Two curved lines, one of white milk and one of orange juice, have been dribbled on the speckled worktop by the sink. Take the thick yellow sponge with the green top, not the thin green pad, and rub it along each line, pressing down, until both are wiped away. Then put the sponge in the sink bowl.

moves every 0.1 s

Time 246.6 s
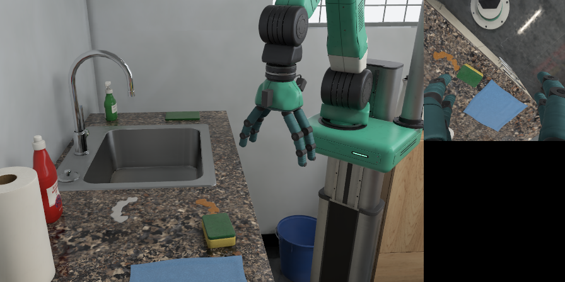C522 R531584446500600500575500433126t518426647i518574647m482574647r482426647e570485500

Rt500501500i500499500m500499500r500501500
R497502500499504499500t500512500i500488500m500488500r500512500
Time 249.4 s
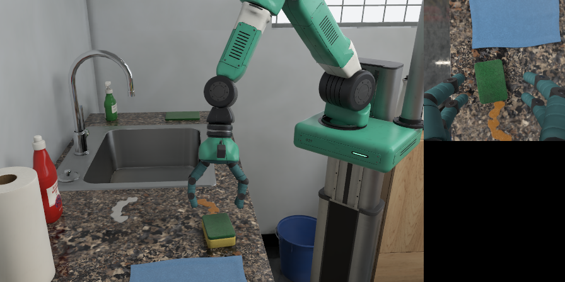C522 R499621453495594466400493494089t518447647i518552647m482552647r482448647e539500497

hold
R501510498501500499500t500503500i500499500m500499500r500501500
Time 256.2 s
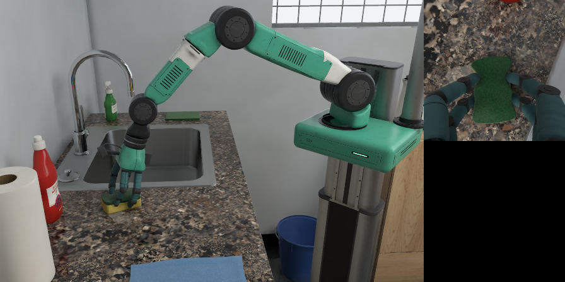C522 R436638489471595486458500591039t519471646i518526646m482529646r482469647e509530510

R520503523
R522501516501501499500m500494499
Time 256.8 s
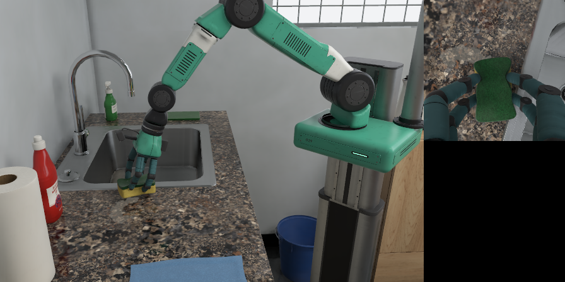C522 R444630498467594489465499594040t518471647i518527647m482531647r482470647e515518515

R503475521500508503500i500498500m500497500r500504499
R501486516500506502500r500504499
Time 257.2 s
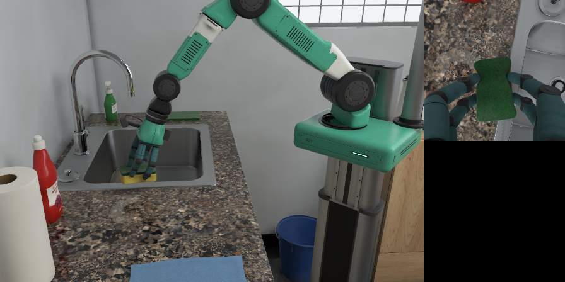C522 R444625503464593491472499596042t518470647i518528647m482532647r482469647e519512518

hold
Rt500505499i500493498m500492498r500508498
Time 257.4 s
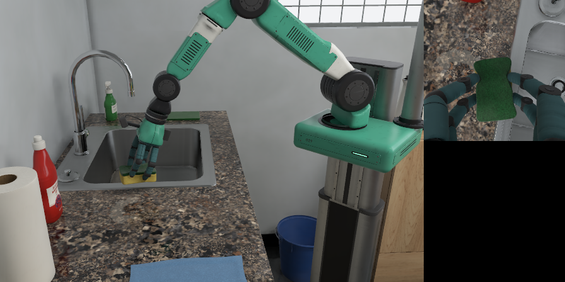C522 R444625503464593491472499596042t518470647i518528647m482533647r482468647e519512518

R501500506500501499500t500507499i500491498m500490498r500510498
R501500519500504499500
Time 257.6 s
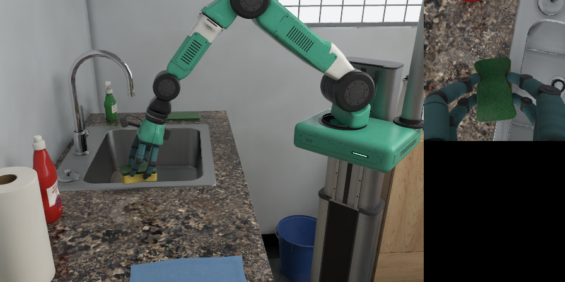C522 R445625505465593491473499596038t518472646i518526646m482531646r482470646e519512519

R501499534500508498500
R501498546500512497500t500503499i500495499m500493499r500507499
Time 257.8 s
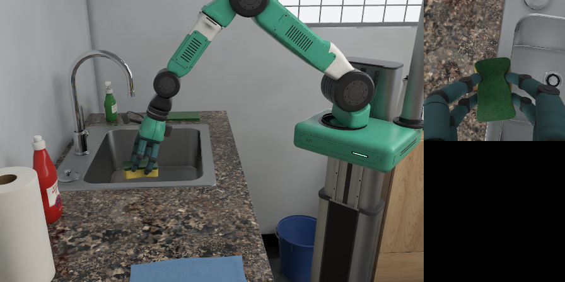C522 R445625513466594494479499598036t518473646i518525646m482530646r482471646e519512522

R501499553500514497500i500497499m500495499r500505499
R502499555500514498500t500502500
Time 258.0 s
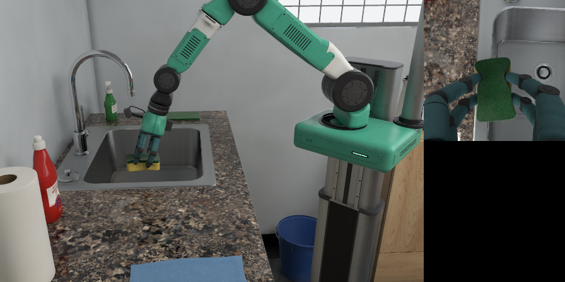C522 R445624525467594497489500599037t518472646i518526646m482530646r482470647e519511527

R502501557500514498500t500502500i500498500m500496500r500504500
R502505555500514498500t500502500i500498500m500496500
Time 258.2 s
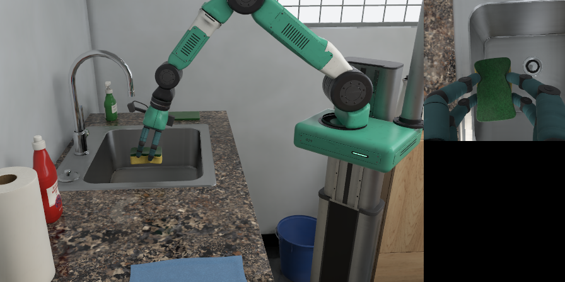C522 R446625536468595500499500600039t518471647i518527647m482531647r482469647e519511533

R501515551500513498500m500496500r500504500
R501529542500511498500t500502499m500496499r500504499
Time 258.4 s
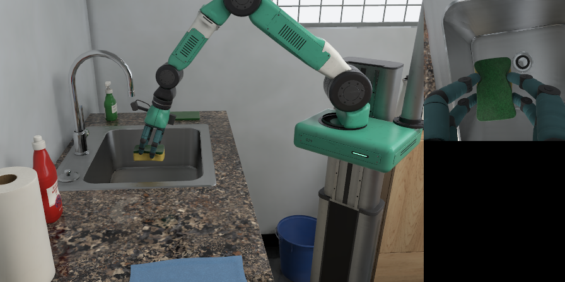C522 R446628547469595502508500600040t518471647i518527647m482532647r482469647e518513538

R501542530500508499500i500497499
R501551516501504499500
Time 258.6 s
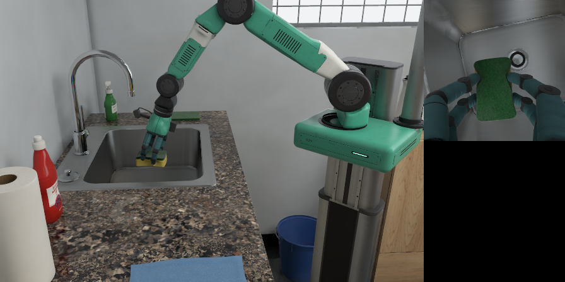C522 R446638552470595504513501599041t518471647i518528647m482532647r482468647e514518542

R500554505501502499500t500504499i500496499m500494499r500506499
R500556501t500506499i500492498m500491498r500510498
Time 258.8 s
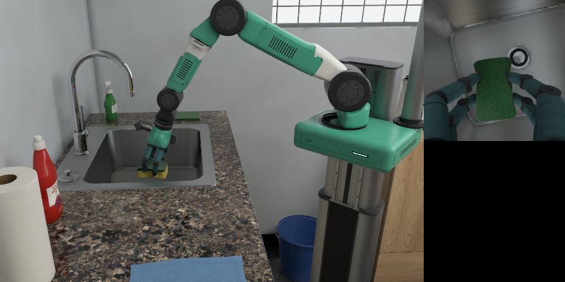C522 R446650553471596504515500599041t518471647i518528647m482532647r482468647e509526544

R500556500500500501500t500507499i500491498m500490498
R500554500r500510498
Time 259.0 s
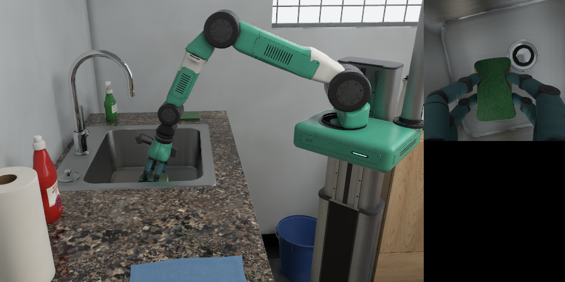C522 R446661553471596504514500599037t518473647i518526647m482531646r482470647e505535544

R500549500500500502500t500504499i500494499m500492499r500507499
R500540500t500502499i500496499m500494499r500506499
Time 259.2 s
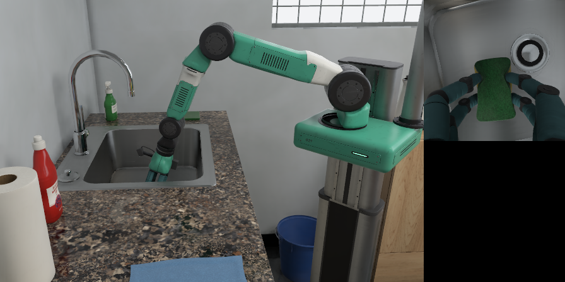C522 R446671553470595504514500599036t518473646i518525647m482530646r482471647e501543545

R500530500i500497499m500495499r500505499
R501523500t500502500i500498500m500496500r500504499
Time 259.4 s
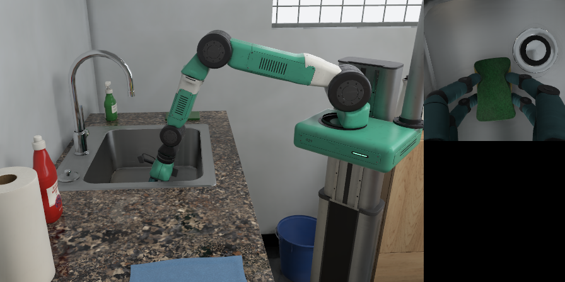C522 R446677553470595504514500599038t518472646i518526647m482530646r482470647e500549545

R500515500t500502500
R500507500i500498500m500496500r500504499
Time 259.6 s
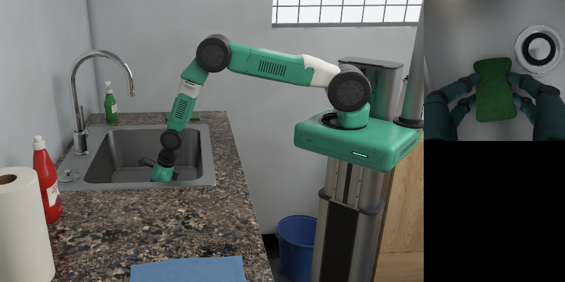C522 R446679553469595504514500599040t518471647i518527647m482531647r482469647e499552545

hold
Rm500496499r500504499
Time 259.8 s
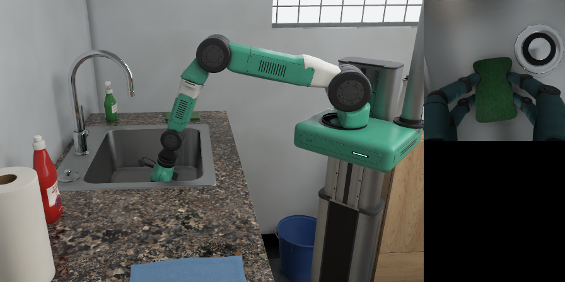C522 R446679553469595504514500599041t518471647i518528647m482532647r482469647e499552545

Ri500497499
Rt500501500i500499500m500497500r500503500
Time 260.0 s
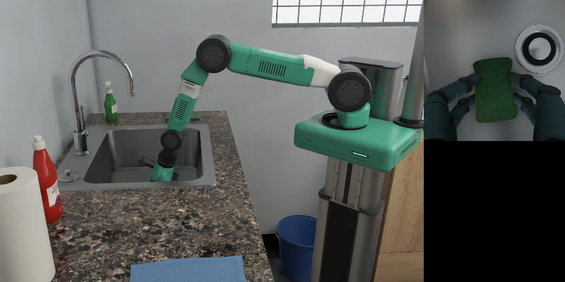C522 R446679553469595504514500599041t518471647i518528647m482532647r482469647e499552545

R500501500t500492500i500507500m500505500r500495500
R500500500t500482500i500518500m500515500r500485500
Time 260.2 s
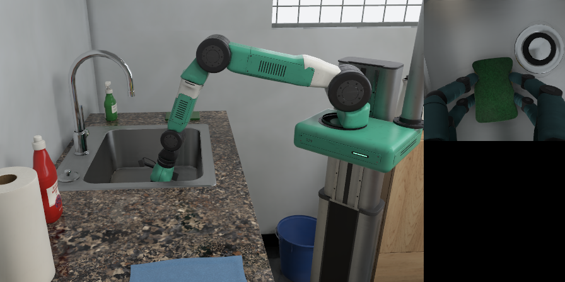C522 R446679553469595504514500599051t518466647i518532647m482536647r482465647e499552545

Rt500480499i500521499m500517499r500482499
R500499500t500484499i500518499m500516499r500483499
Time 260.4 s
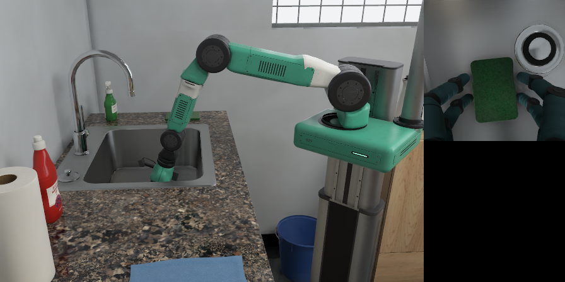C522 R446680553469595504514500599078t518452647i518546647m482547647r482454647e499552545

Rt500493499i500510499m500508499r500491499
R500495500i500503500m500503500r500497500
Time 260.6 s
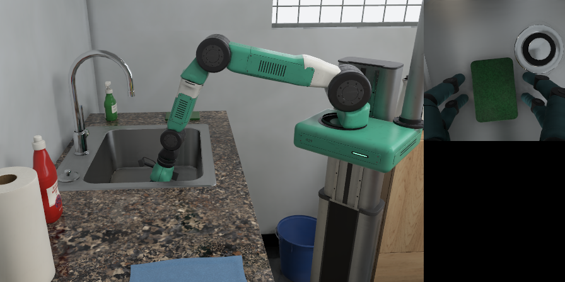C522 R446679553470595504514500599088t518448646i518552647m482552646r482448646e499552545

R500490500t500501500
R500481500
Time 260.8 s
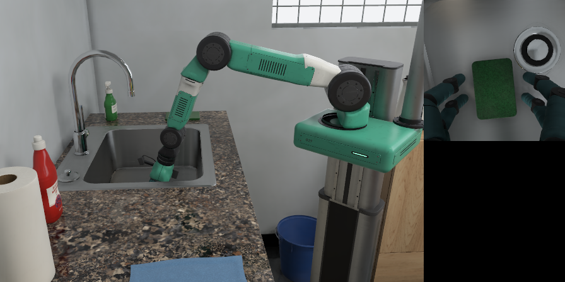C522 R446677553470595504514500599087t518449646i518551647m482552647r482448647e499550545

R500471500
R500461500500500499500
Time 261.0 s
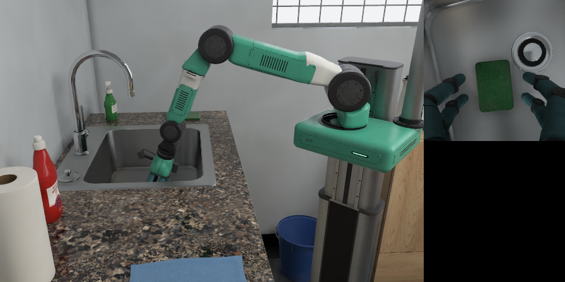C522 R446670553469595504514500599087t518449646i518551647m482552647r482448647e501546545

R500452500
R502449500
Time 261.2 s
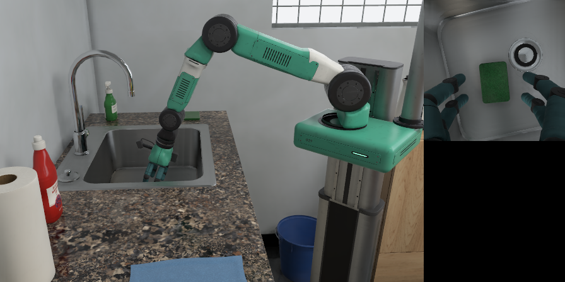C522 R446660553470595504514500599087t518449646i518551647m482552647r482448647e503538544

R503447499
R505448499
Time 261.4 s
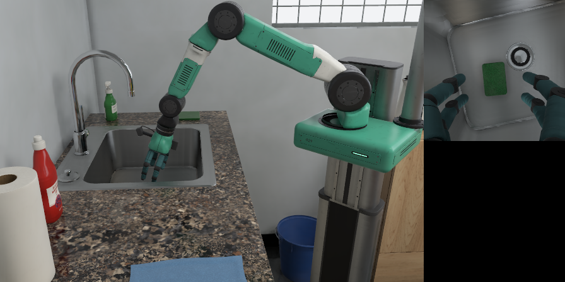C522 R447648553470595504514500599087t518449646i518551647m482552647r482448647e508529544

R507448499
R510450499500500500500
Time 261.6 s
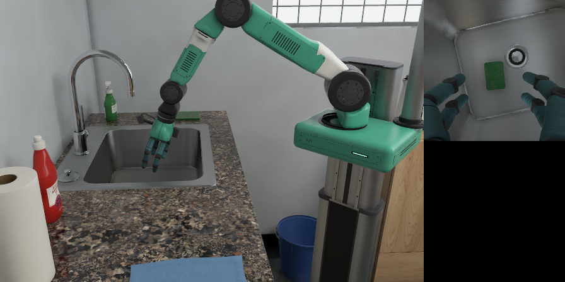C522 R449638552470595504514500599087t518449646i518551647m482552647r482448647e512521543

R510451499
R510459498
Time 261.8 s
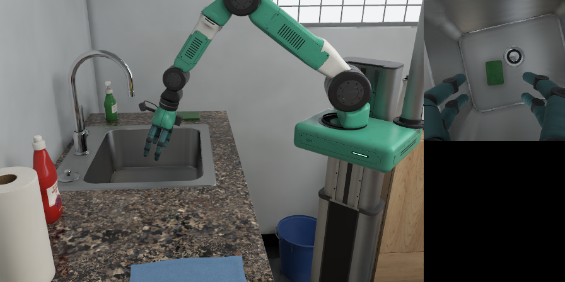C522 R451628552469595504514500599087t518449646i518551647m482552647r482448647e518513542

R507469499500500500500
R505480499
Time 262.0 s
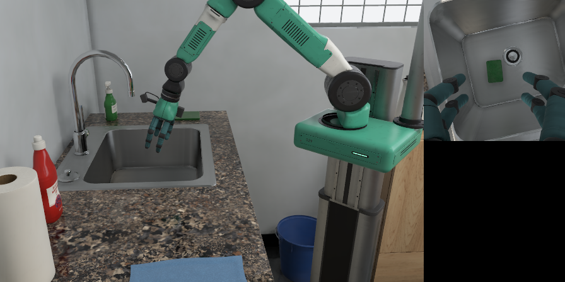C522 R452622552469595504514500599087t518449646i518551647m482552647r482448647e522508542

R503491500
hold
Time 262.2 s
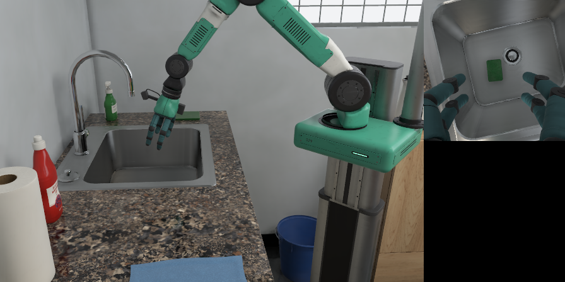C522 R453621552469595504514500599087t518449646i518551647m482552647r482448647e524506541

hold
hold
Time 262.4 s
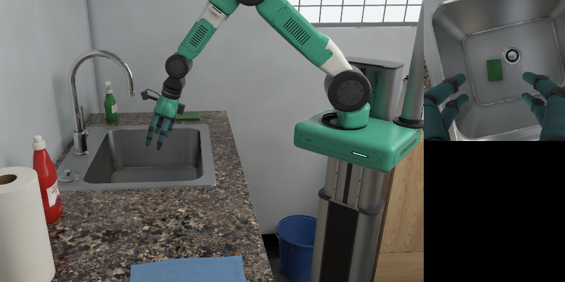C522 R453621552469595504514500599087t518449646i518551647m482552647r482448647e524506542

hold
hold
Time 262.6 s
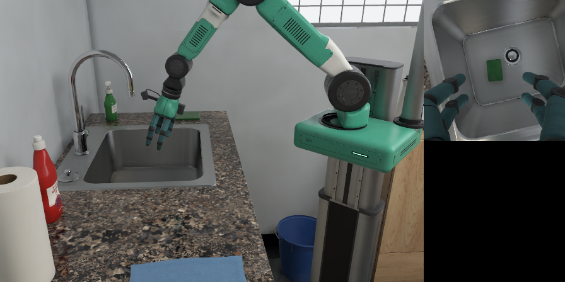C522 R453621552469595504514500599087t518449646i518551647m482552647r482448647e524506542

hold
hold
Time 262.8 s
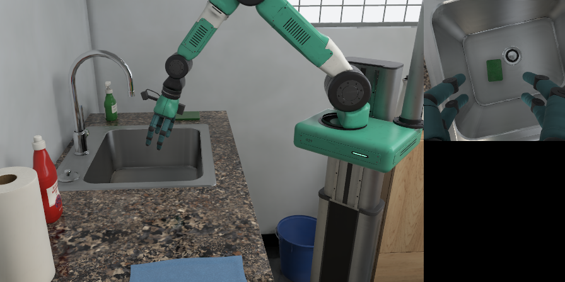C522 R453621552469595504514500599087t518449646i518551647m482552647r482448647e524506542

hold
hold
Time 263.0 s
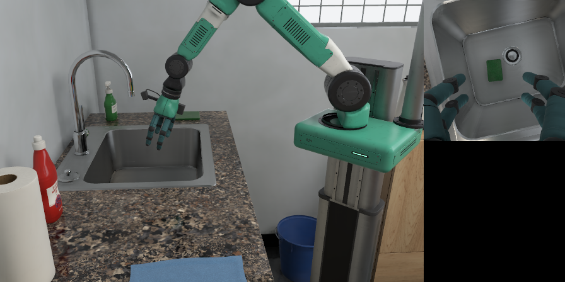C522 R453621552469595504514500599087t518449646i518551647m482552647r482448647e524506542

hold
hold
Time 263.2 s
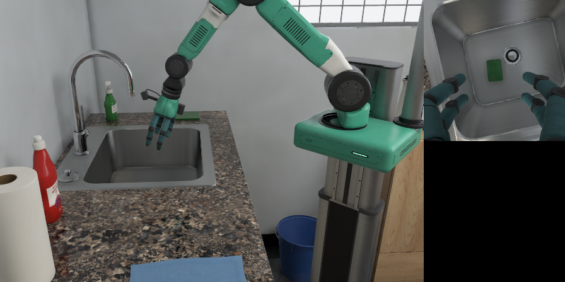C522 R453621552469595504514500599087t518449646i518551647m482552647r482448647e524506542

hold
hold
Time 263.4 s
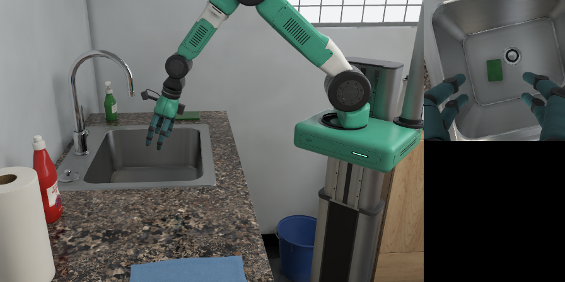C522 R453621552469595504514500599087t518449646i518551647m482552647r482448647e524506542

hold
hold
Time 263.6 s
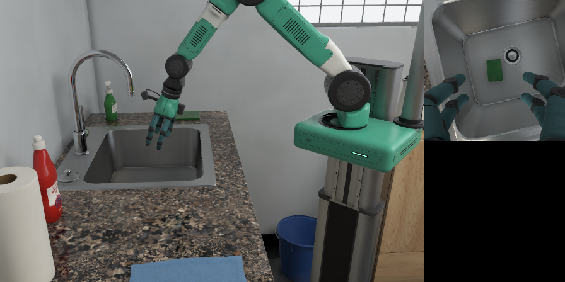C522 R453621552469595504514500599087t518449646i518551647m482552647r482448647e524506542

done
